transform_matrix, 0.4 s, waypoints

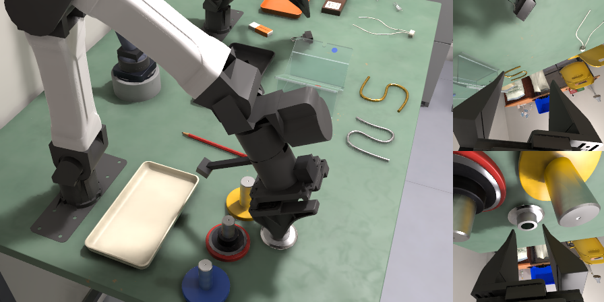R 398 -253 32, 48 3 -88, -6 100 1, 44. L 307 295 120, 61 -5 -79, 53 76 37, 75. Camera 501 -744 657, -26 67 -69, 93 38 1
right matrix: -0.874 -0.055 0.482 0.398 -0.046 0.998 0.032 -0.253 -0.483 0.006 -0.876 0.032; gripper: 0.044
left matrix: -0.584 0.533 0.612 0.307 0.646 0.762 -0.047 0.295 -0.492 0.367 -0.789 0.120; gripper: 0.075

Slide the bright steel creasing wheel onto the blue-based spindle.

right matrix: -0.873 -0.055 0.485 0.400 -0.045 0.998 0.032 -0.251 -0.486 0.006 -0.874 0.022
left matrix: -0.584 0.533 0.612 0.307 0.646 0.762 -0.047 0.296 -0.492 0.367 -0.789 0.120
